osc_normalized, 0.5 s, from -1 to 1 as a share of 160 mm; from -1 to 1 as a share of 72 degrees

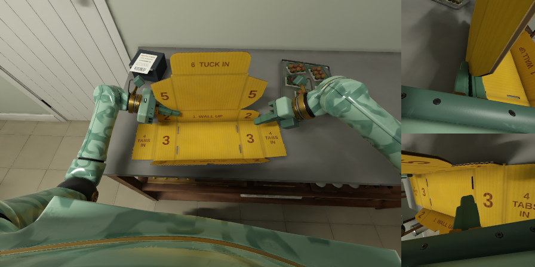R 472 -133 90, 12 60 -79, 29 -78 -55, 0. L 488 142 65, 14 -93 -35, -99 -15 1, 2. Base. Head 8 61. Camera 154 9 535, 48 7 -87, 14 -99 0

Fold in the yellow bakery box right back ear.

[0.557, -0.004, -0.089, 0.218, 0.178, 0.052, 1.00, 0.000, 0.000, 0.000, 0.000, 0.000, 0.000, 1.00, 0.000, 0.000, 0.000, 0.000, 0.000]
